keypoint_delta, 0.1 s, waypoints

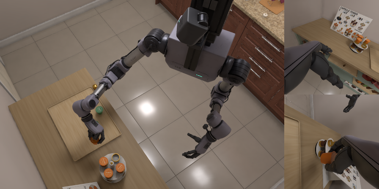R -244 1443 522, -18 81 -56, 95 1 -31, 36, tips 15 20 124, 23 71 125, 5 71 125, -12 42 56, -28 40 51. L 282 1406 482, -64 69 33, 23 -23 94, 96, tips 15 12 123, 26 -105 124, 5 -106 125, -16 -106 122, -40 -102 103. Base. Camera 1614, 2 87 50, 100 -2 0

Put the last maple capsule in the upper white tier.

R528500482515500494487499503t501514497i499494498m500493498r500500500l500500500 L501500499 B500500500
